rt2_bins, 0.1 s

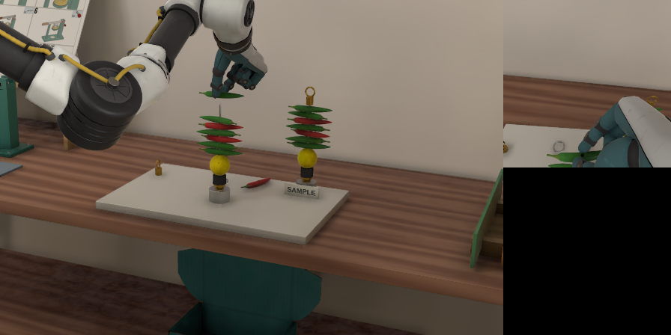R 541 -439 1051, 14 45 -88, 96 -29 0, 1, tips 16 34 124, 16 55 125, 7 45 62, -11 42 56, -22 42 51. Base. Camera -836 -1057 1380, 88 36 -30, 38 -92 2

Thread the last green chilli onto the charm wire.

0 128 128 126 128 128 127 255 128 128 128 128 128 128 128 128 128 128 128 128 128 128 128 128 128 128
